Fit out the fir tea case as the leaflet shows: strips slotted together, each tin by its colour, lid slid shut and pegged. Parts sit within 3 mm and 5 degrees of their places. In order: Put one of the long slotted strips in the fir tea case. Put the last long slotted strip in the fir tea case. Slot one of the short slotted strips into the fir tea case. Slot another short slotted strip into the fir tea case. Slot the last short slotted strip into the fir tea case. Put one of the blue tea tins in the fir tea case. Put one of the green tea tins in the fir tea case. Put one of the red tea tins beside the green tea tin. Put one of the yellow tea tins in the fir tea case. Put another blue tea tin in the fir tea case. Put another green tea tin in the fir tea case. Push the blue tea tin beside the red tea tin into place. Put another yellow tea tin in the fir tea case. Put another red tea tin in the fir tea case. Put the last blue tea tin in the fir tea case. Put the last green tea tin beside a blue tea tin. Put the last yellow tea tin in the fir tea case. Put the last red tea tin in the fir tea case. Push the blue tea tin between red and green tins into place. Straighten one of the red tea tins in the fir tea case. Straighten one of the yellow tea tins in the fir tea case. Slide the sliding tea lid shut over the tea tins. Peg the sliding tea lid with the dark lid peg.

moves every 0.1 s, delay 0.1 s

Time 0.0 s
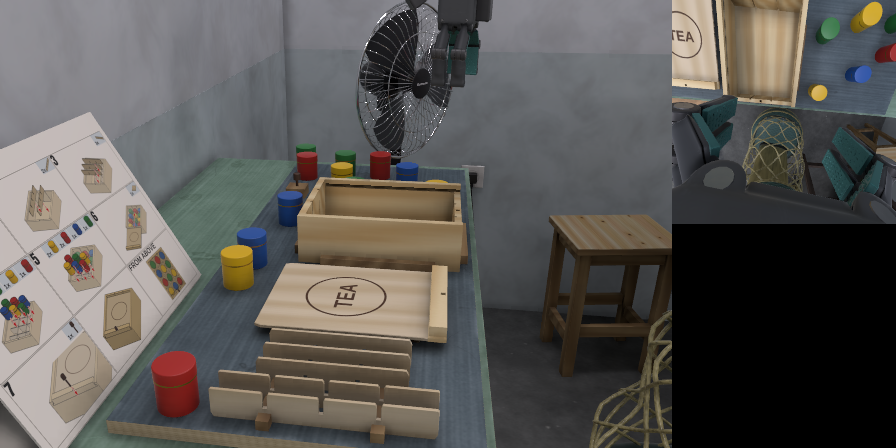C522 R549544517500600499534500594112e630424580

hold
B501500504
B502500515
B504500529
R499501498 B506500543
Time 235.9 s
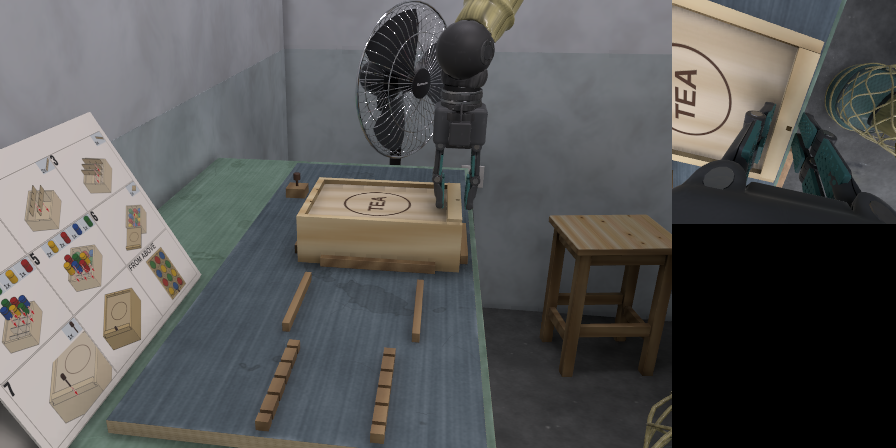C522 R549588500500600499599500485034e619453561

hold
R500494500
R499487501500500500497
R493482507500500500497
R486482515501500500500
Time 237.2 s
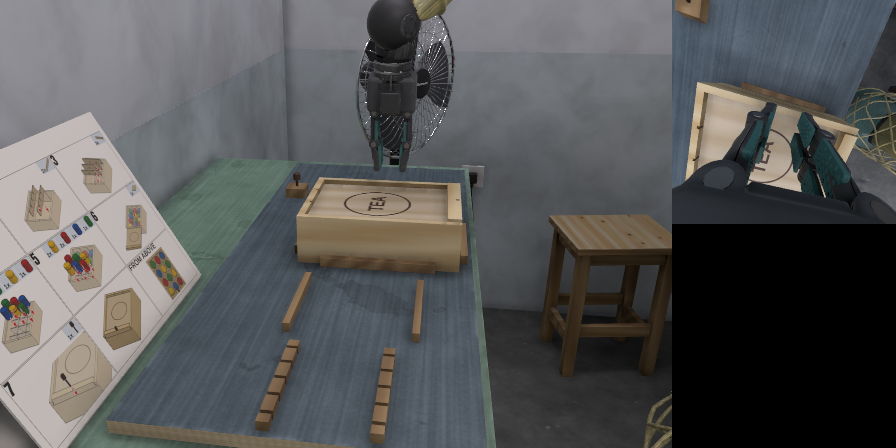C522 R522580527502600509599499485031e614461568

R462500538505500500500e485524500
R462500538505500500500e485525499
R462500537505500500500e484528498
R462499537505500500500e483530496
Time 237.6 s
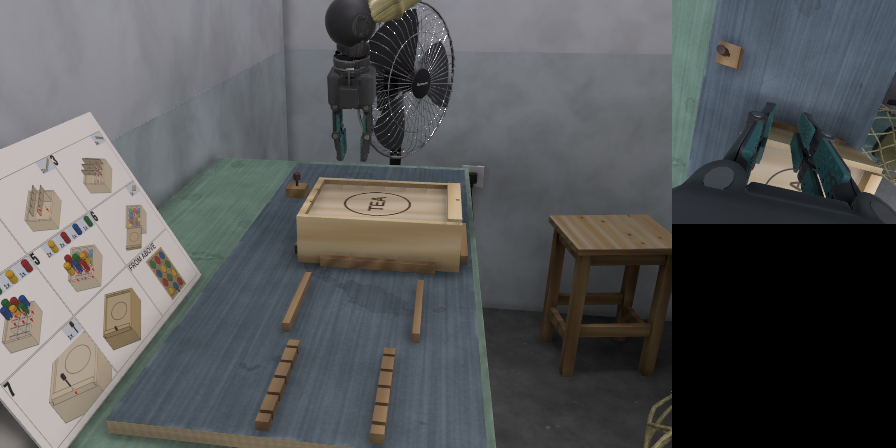C522 R506580543503599516599499485031e607472569

R463500536505500500500e483533494
R463502536506500500500e482539493
R465508534505500501500
R469514529504499501500
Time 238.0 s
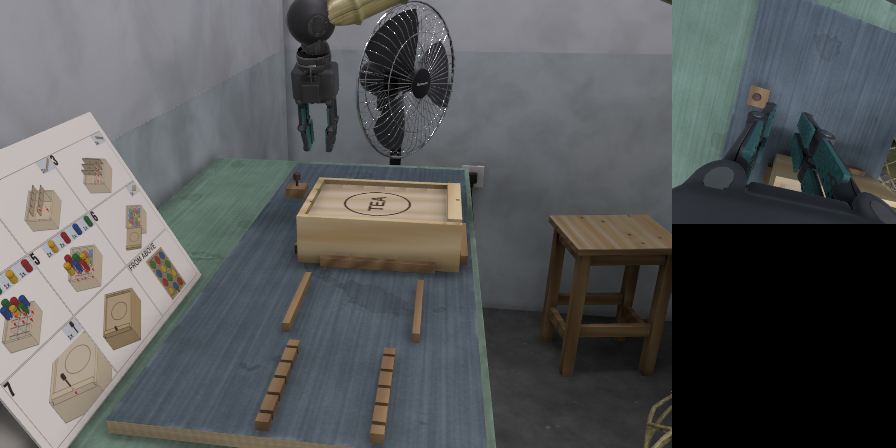C522 R489580559505597522599499485031e599487568

R479517519504499500500
R489516510
R496512503
R499507501
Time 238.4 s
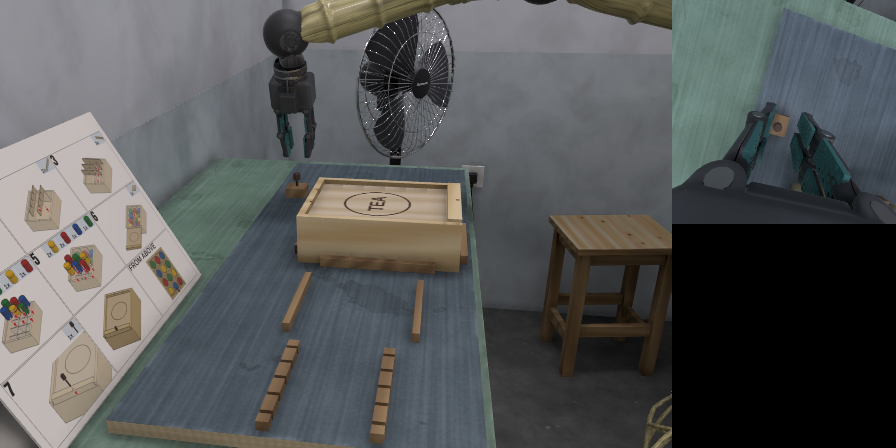C522 R480586569505596526599499485031e594503564

hold
hold
hold
hold
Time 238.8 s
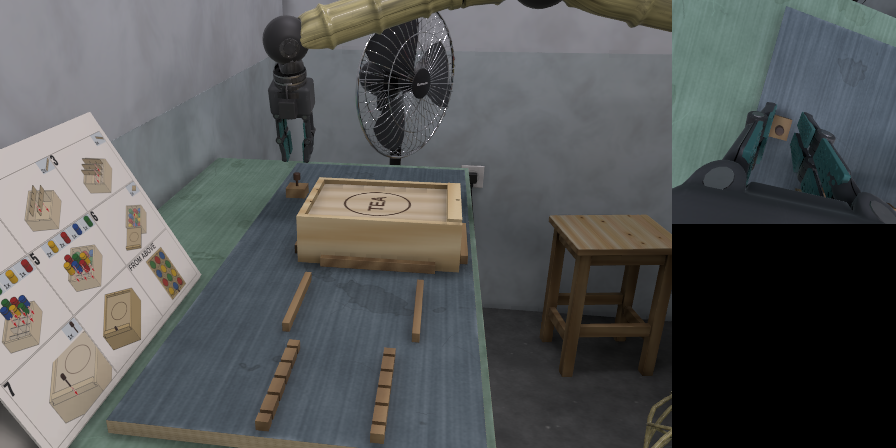C522 R479588569505596527599499485031e593504564

hold
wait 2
R500504500500500500495
R501509501
R501514501
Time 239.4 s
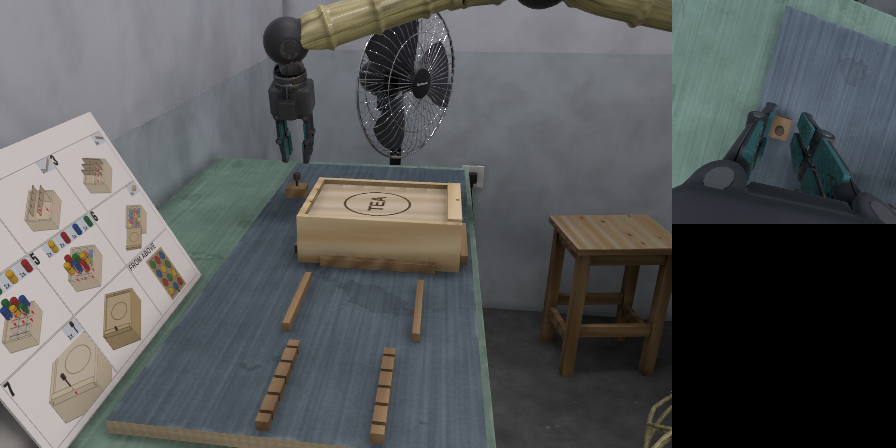C522 R479590569504596527599500485026e593504564

R501515501
R501514500
R500512500
R500508500
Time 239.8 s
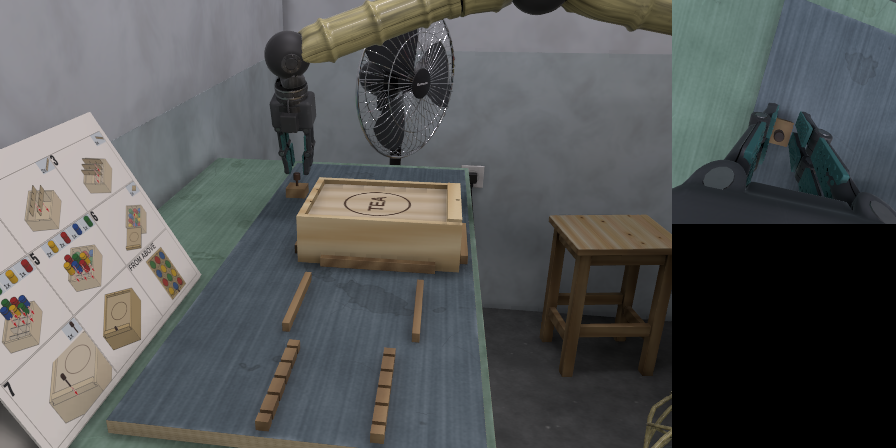C522 R480596569505596527599499485026e593507564

R500504500
R500501500
hold
hold
R500500500500500501474
